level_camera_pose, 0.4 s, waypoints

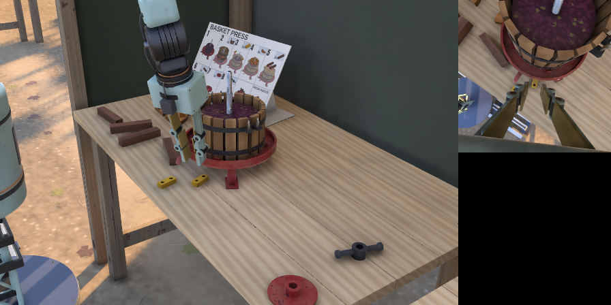R -96 667 1242, 14 97 18, 87 -3 -49, 35. Camera 1531, 0 47 88, 100 0 0
R476667561514597518587497451035

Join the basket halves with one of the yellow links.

R478685563516597520580500440035
